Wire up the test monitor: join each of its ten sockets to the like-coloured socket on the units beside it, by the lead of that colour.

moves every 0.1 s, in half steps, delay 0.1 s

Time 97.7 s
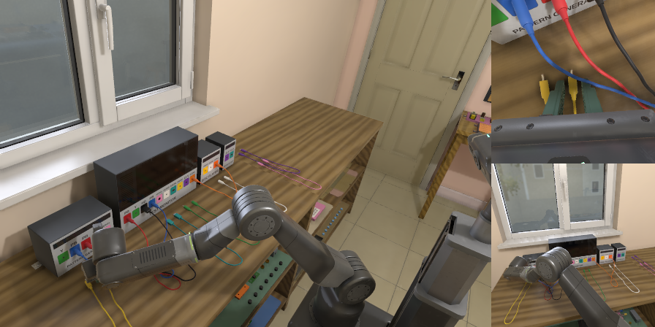C531 R419712420473590533578500563024e522628406

R502498499
hold
hold
hold
hold
R518482482
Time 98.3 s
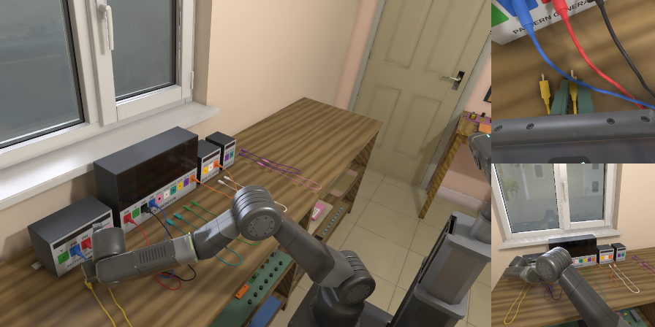C531 R419712420473590533578500563011e521628406

R531462466
R536430460500498500500
R534414467500496500500
R541414484500496500500
R549428504499494498500
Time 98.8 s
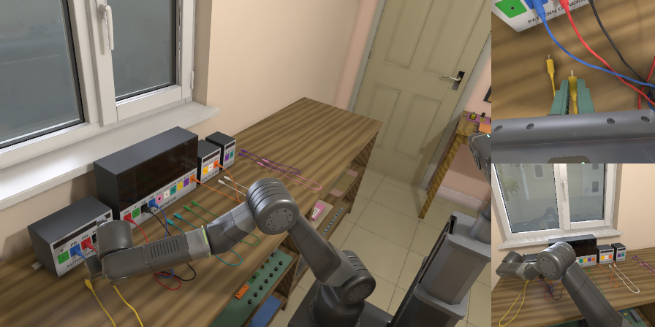C531 R427697412472590533577500564011e530620404

R560454534499494498500
R570478560500494500500
R574492574500494500500
R575496578500494500500
R572498581500494500500
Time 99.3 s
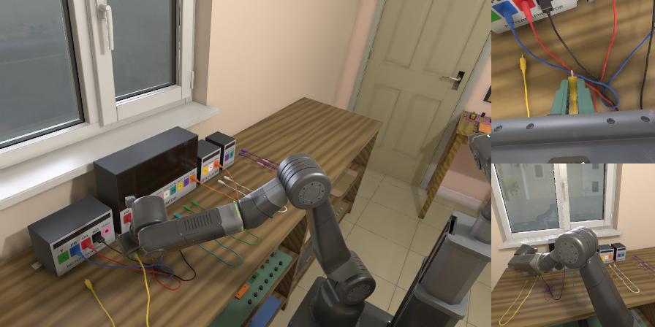C531 R444689425471591531573500569011e546606412

R569498586500492500500
R562500590500492500500
R557500592500492500500
R549498596502492499500
R542498600502492499500
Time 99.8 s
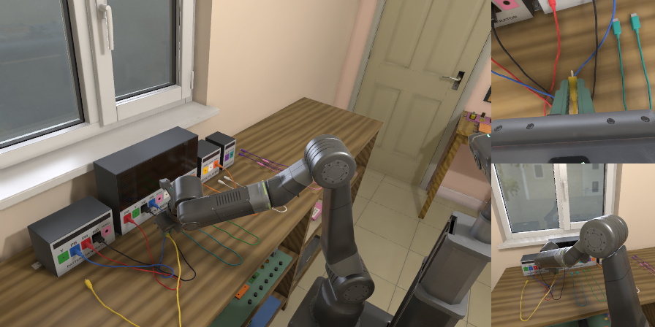C531 R461689449468591528567500574011e561598422

R533500603500494500500
R527500605500494500500
R519500607500492500500
R513500607502492499500
R511500607502494499500
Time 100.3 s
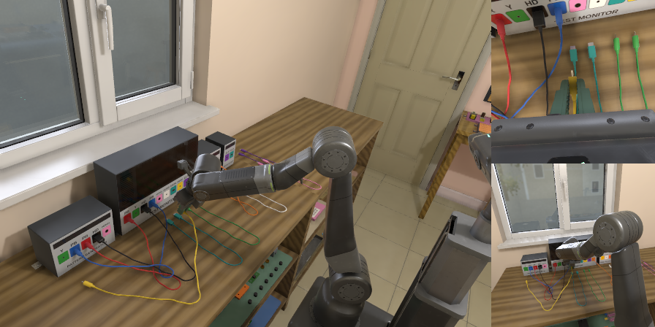C531 R468689477466591526561501579011e566596431

R509500606500494500500
R507500607500494500500
R504502605502494501500
R499510596502496501500
R492520584500498500500
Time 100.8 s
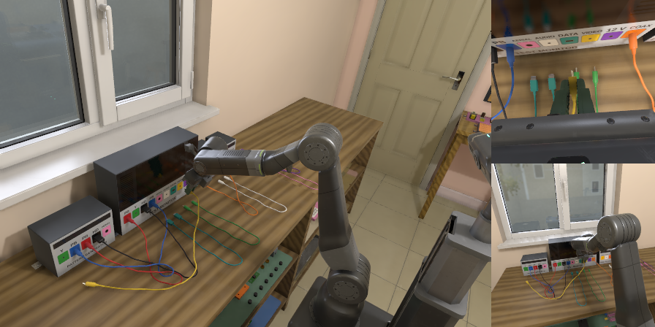C531 R470690504465591524557500582011e560599443

R482534560500498500500
R477540534
R483524513
R495506504
hold
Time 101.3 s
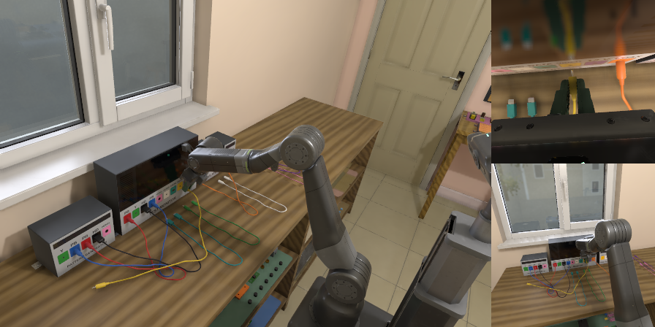C531 R465698518465591524556500583011e552606452

hold
hold
hold
R501500498
R501500496
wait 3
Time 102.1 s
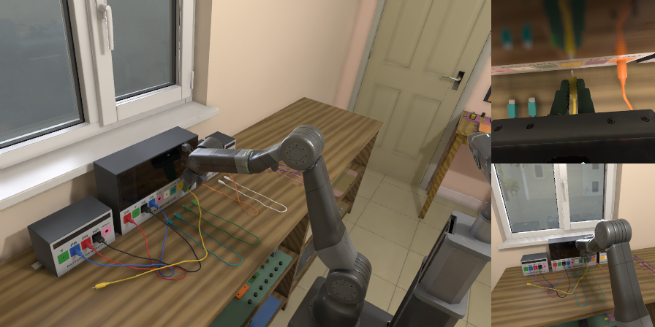C531 R465698518465590524556500583011e551606452

R497498503
R492498507
R488498508
R488498508
hold
hold
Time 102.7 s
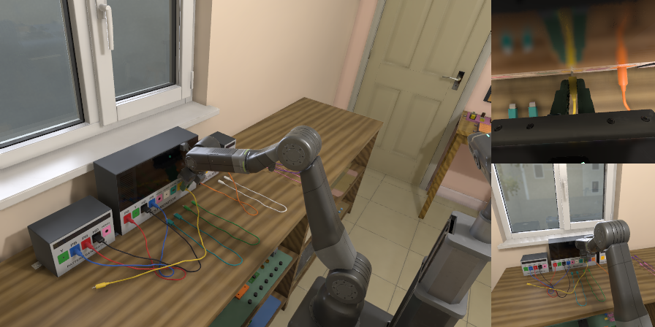C531 R463698519465591524556500583011e549607453

hold
R492498507
R488498508
R490498507
R490498507
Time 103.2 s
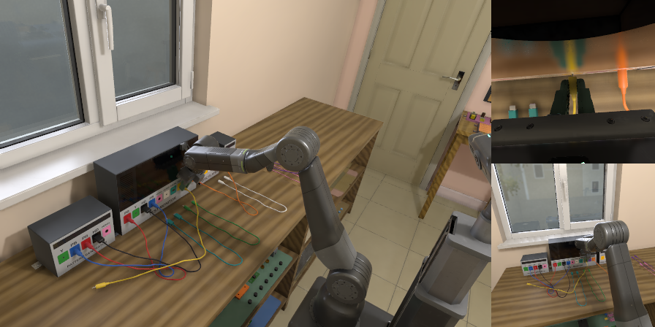C531 R462698519466591523556500583011e548608453

hold
hold
R500498500
R504498499
hold
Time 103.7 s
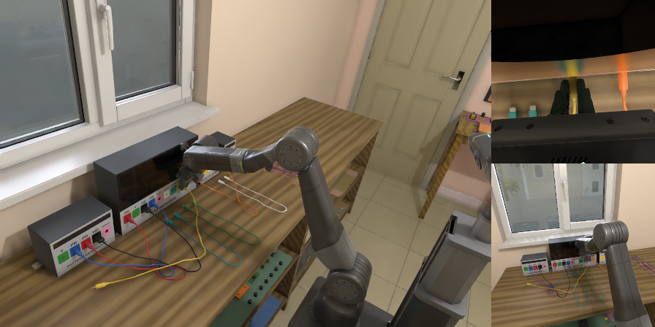C531 R461698520465591523556500583011e548608453

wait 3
R504498499
R506496498
hold
hold
R502498499500500500500
hold
hold
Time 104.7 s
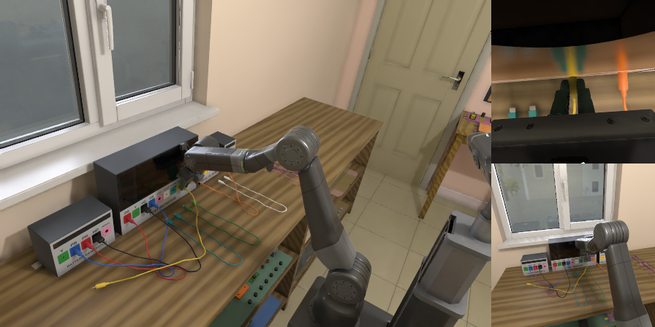C531 R461698520464590524556500583011e549608453

hold
R502498499
hold
hold
hold
R502498499500500500511
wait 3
R503494495
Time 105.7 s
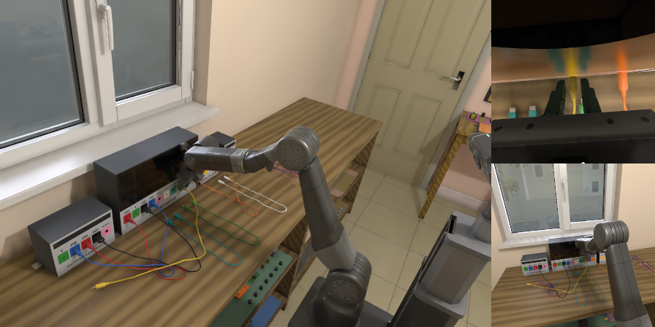C531 R461698520464590524556500583022e549608453

R509472483
R513454465500498500500
R498456438500492500500
R478474419500486500503
R466490408500482500500
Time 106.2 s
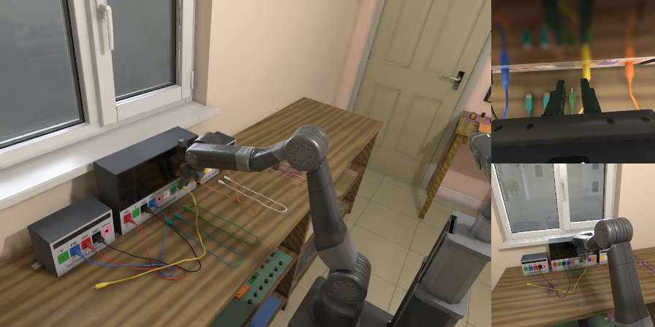C531 R462691512464590523554500584022e553604448

R461498405500480500500
R459500404500478500500
R459500404500476500500
R461500403500476500500
R461502405498474501500
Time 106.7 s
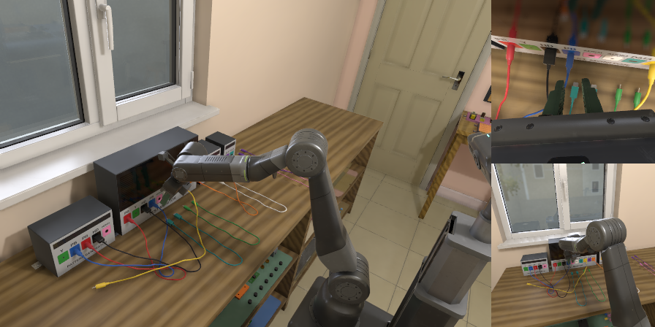C531 R450690484460590515534499594025e552603439

R459502406498472501500
R459500406500472500500
R459500404500474500500
R459500404500474500500
R461502405498474501500
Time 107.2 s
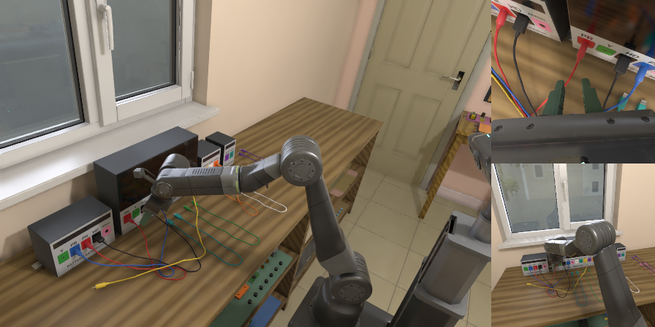C531 R439691458458591505510499599025e547605432

R461500405498474501500
R459498406500474500500
R459500404500476500500
R461500405498478501500
R462500409498482501500
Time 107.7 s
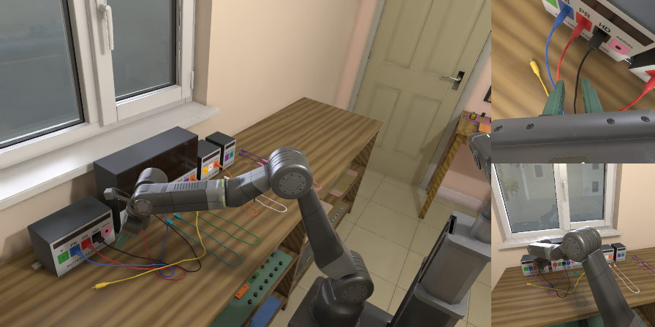C531 R427692432458591495486500599025e540609424

R465500419500484500500
R474500433501488502500
R487498462
hold
hold
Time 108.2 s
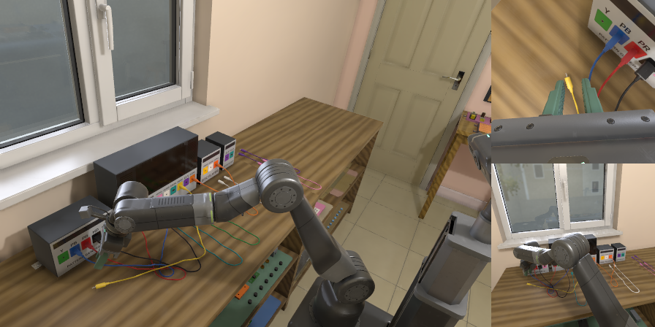C531 R420692415459591490476499597025e534614417

hold
R521512502500490500495
R539526503500480500500
R531538499498476501500
R511548495500476500500
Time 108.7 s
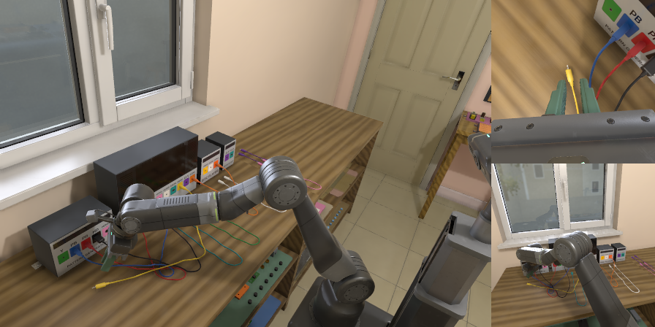C531 R425696415460591486467500594020e536613417

R491560492500480500500
R482560489500486500500
R482550489
R487534491
R495516497
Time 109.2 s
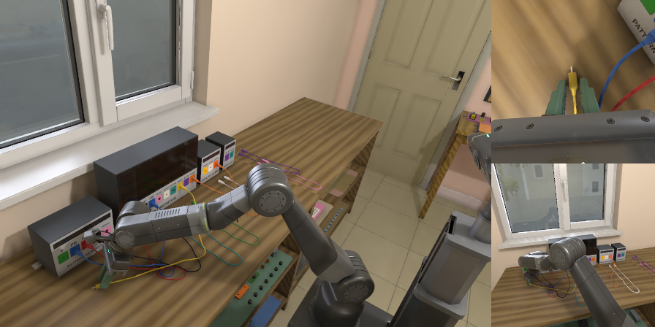C531 R421711413462591481455500589020e529619417

R500504500
hold
R502496499500500500481
hold
hold
R502498501
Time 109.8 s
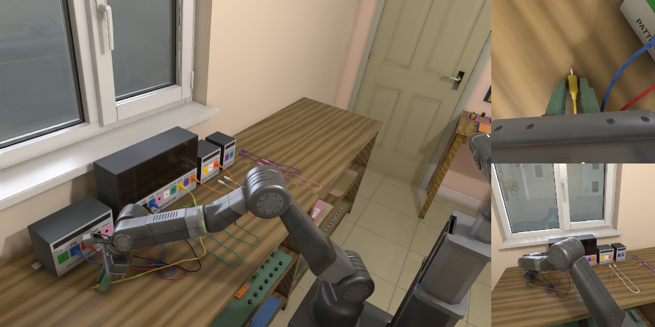C531 R421712412462591481455500589020e527620417

hold
hold
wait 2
R514470506
R527438515
R540414522500506500500
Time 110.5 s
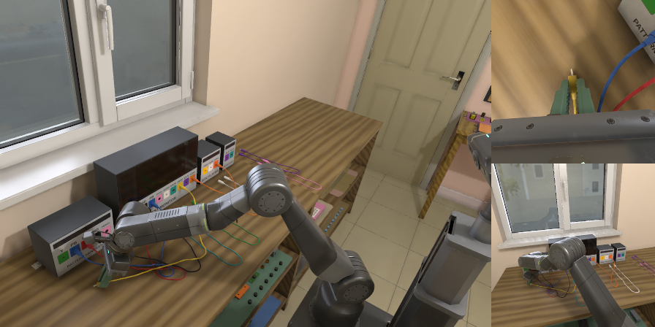C531 R421710413463591481455500589011e529619417

R546414528500512500500
R558428541500514500500
R567448557500516500500
R573470570500518500500
R575488578500520500500
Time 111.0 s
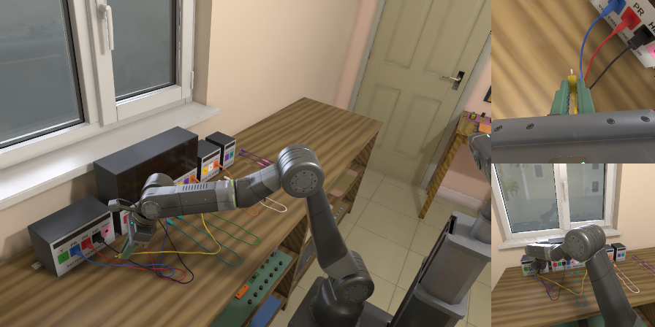C531 R437690425460590486466500594011e545606422

R578498579500520500500
R577498577500522500500
R575496578501522498500
R574496580501522498500
R571498583500524500500
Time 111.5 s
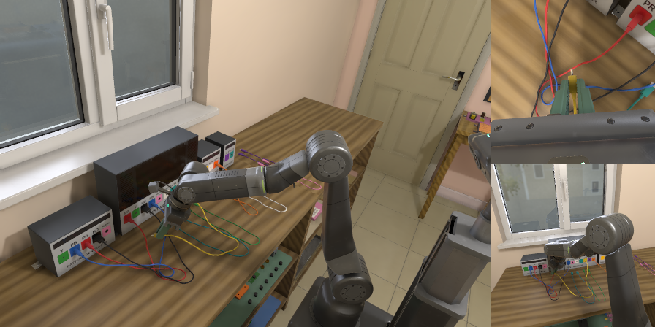C531 R455689444458591493483500599011e562597428

R566498587500524500500
R560498591502524499500
R557498592502524499500
R553498595500524500500
R548498596500524500500
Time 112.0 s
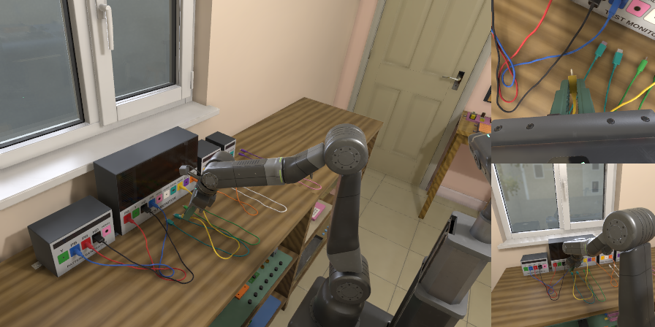C531 R474689470458590503508500600011e573594432

R542500600501524498500
R537500602501524498500
R530500602500524500500
R526500603501522502500
R525500603502522499500
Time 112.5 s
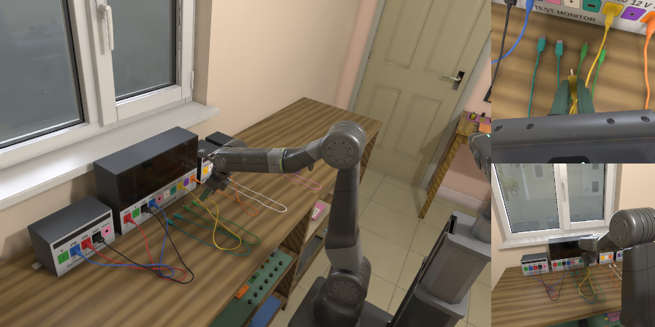C531 R483689495460591511528501596011e573594439

R521500606502522499500
R519500605500520500500
R519500605500520500500
R519500605502518499500
R518502603502516499500
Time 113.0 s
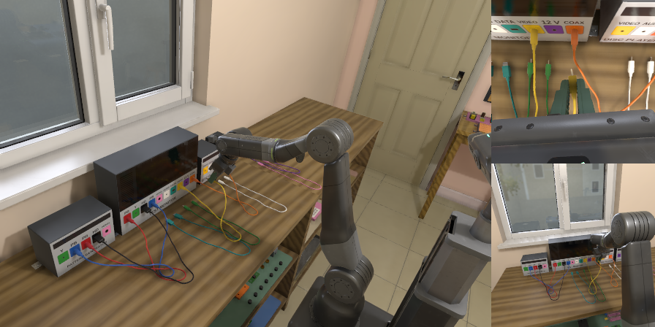C531 R489690524463591519546501589011e568598451

R510510595500514500500
R499520582501512502500
R484534557
R477538534502502499500
R483526513
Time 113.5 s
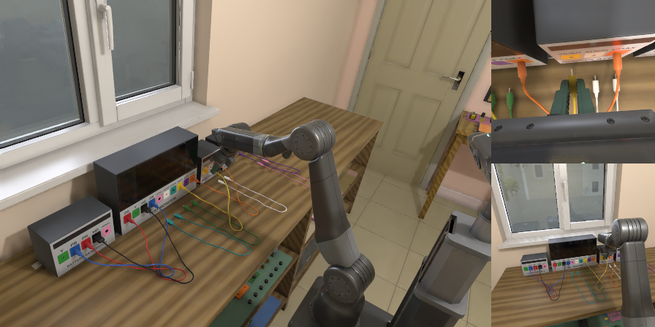C531 R489695548465591523556501583011e560606464

R494508502
hold
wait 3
R499498498
R499498496
hold
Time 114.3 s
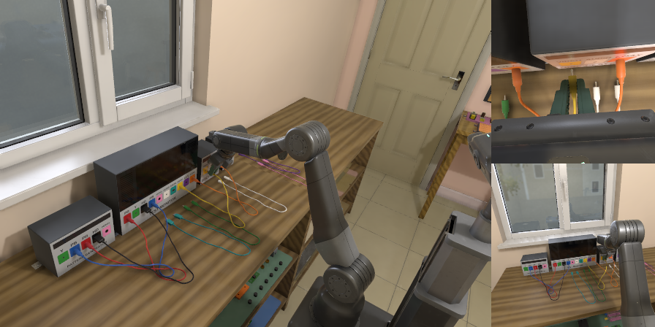C531 R487698550465591523556500583011e558608467

hold
hold
R496498501
R491498505
R488498508
R490498507
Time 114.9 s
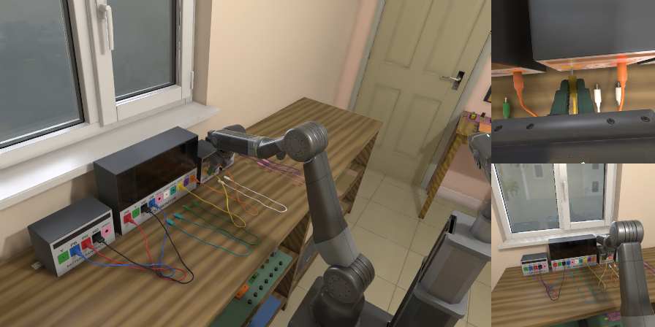C531 R485698550465591523556500583011e557609467

R493498504
hold
hold
R491498505
R486498508
hold
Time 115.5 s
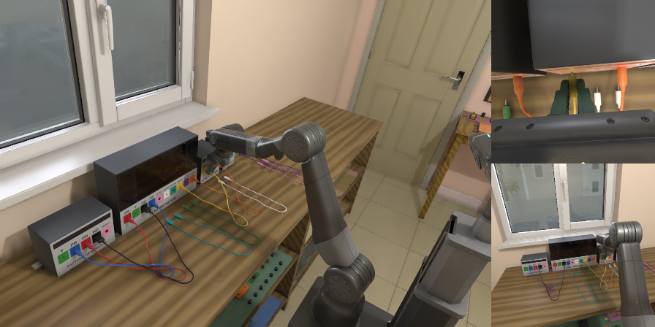C531 R484698551466591523556500583011e555610468

hold
hold
R490498507
R488498508
hold
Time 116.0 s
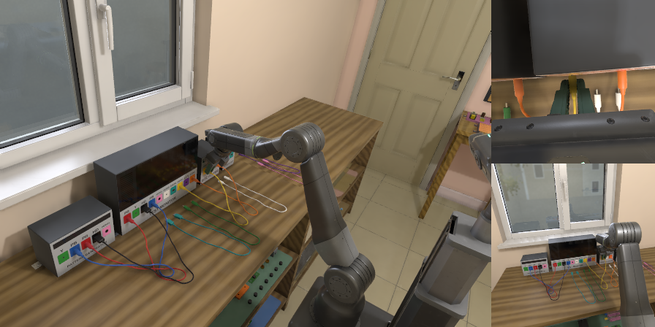C531 R483698552467592522556500583011e554611469

hold
R498498501
R503498497
hold
R503498497501500502500
hold
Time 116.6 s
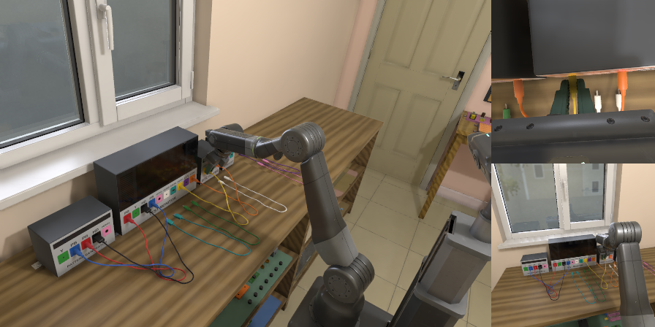C531 R483698552465591523556500583011e555610469

hold
R503498497500500500511
hold
hold
hold
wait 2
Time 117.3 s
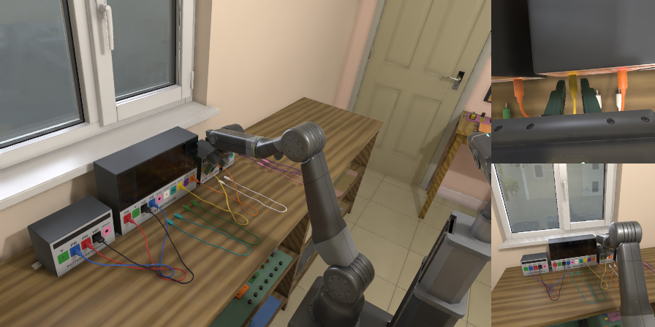C531 R483698552465591524556500583022e555610468

R503488491
R508466479
R509456460
R499462440500502500503
R485476423
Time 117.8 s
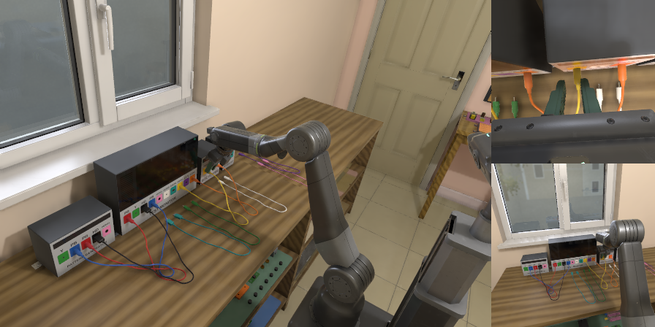C531 R485693547465591524556500583022e558607464

R474490412500502500500
R471500409500502500500
R469504409500504500500
R469506411
R471512410500502500500
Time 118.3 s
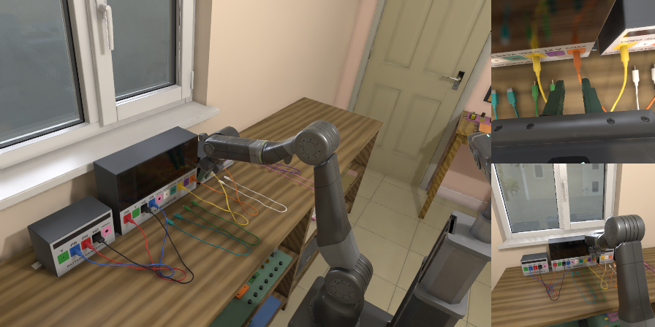C531 R479690527465591524558500582025e561601451

R473518418500502500500
R477520430
R485514450
R495506476
hold
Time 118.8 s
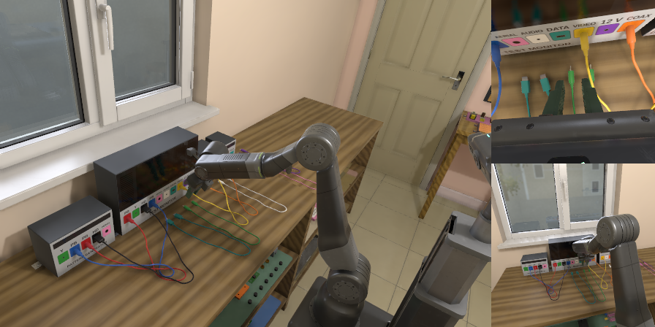C531 R471695505466591525559499580025e559600443

hold
hold
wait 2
R502498501500502500500
hold
hold
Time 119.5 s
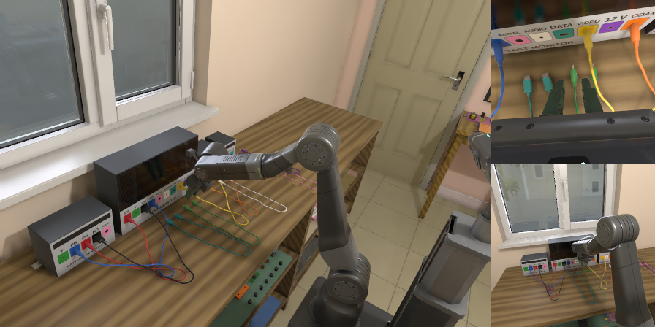C531 R471695504466591525560500580025e559600443

hold
R508514493
R514532490
R502554499
R485566513
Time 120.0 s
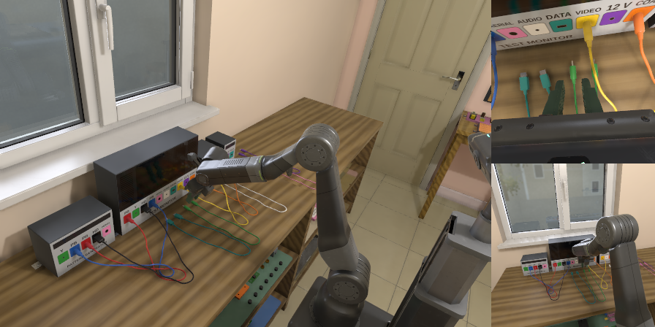C531 R472699503466591526560500580025e559600443

R480562516
R483544513
R492522507
hold
hold
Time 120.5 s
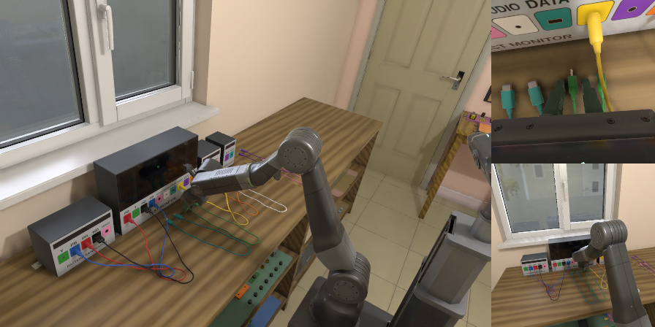C531 R468712506467591525560500580025e549606448

R502498499500500500476
hold
hold
hold
hold
hold
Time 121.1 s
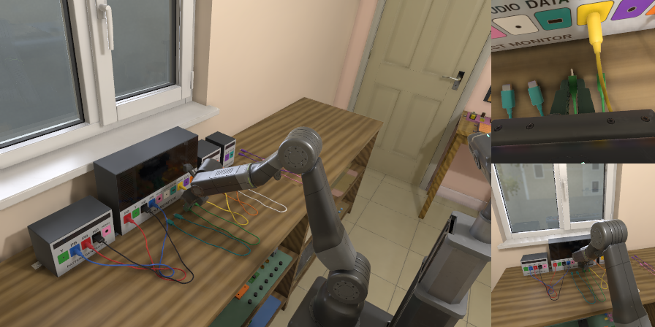C531 R468712506467591525560500580011e549606448

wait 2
R512472490
R522442483
R528418475
R524416470
R505428461500498500500
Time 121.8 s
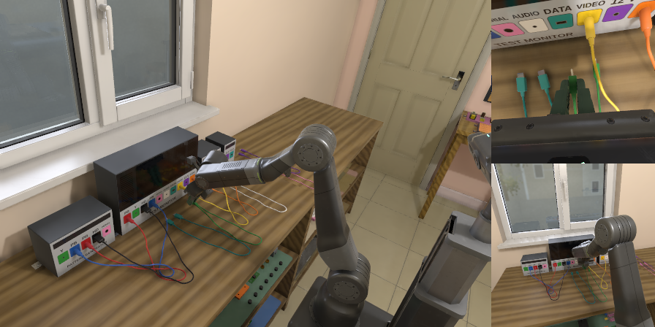C531 R472699502466591526560500580010e557601444

R479448452
R451472441500498500500
R432488435500496500500
R423496431498496501500
R423498431498496501500
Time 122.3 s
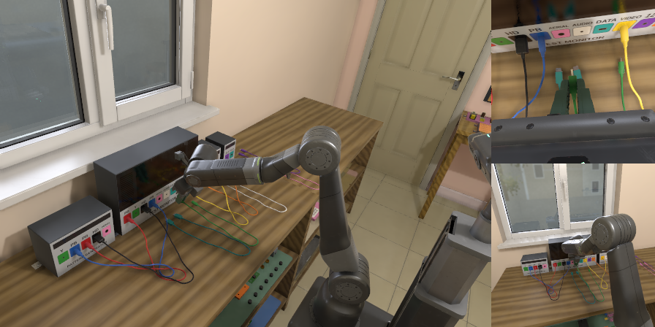C531 R462690487466591525558499581010e559599437

R423500431
R424502435501498502500
R431510452501498502500
R441520472
R455534495498498501500
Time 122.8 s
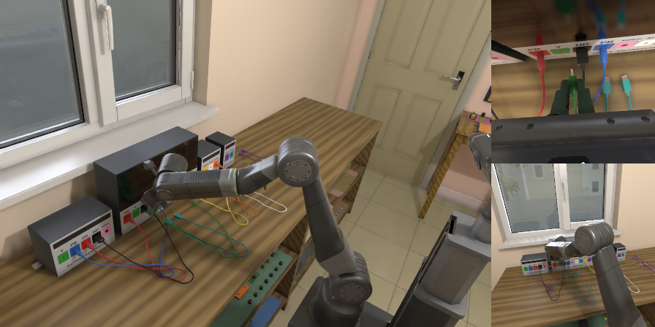C531 R443691472466591524557500582010e546606432

R467538510
R483524511
hold
R502496501
hold
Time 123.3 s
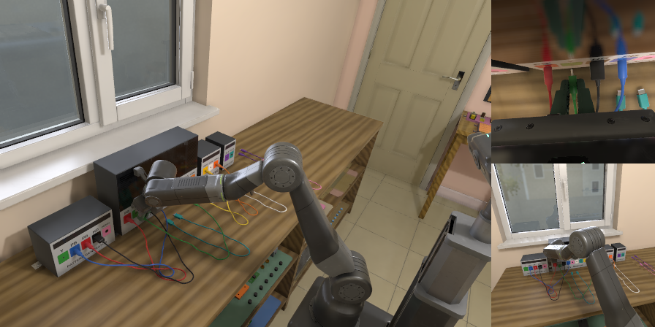C531 R435698473465591523556500583010e537611433

hold
R499498502
R493498506
R488498510
R488498510
R493498506
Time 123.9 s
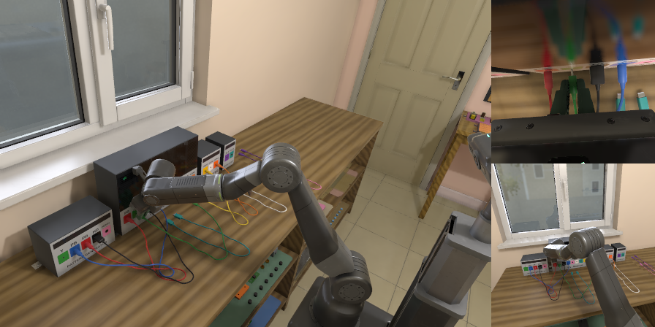C531 R434698473465591523556500583010e536613434

hold
hold
R493498506
R488498510
hold
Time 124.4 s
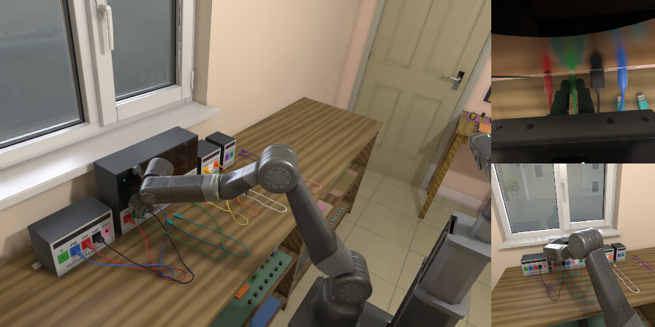C531 R432698474466591523556500583010e535614434

hold
hold
R501498502
R504498499
hold
hold
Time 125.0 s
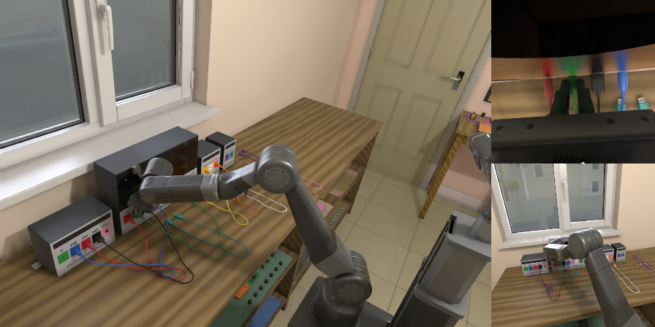C531 R431698475465591523556500583010e534614435

hold
hold
R506498498
hold
hold
R502498499500500500500
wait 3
R504498499500500500511
hold
hold
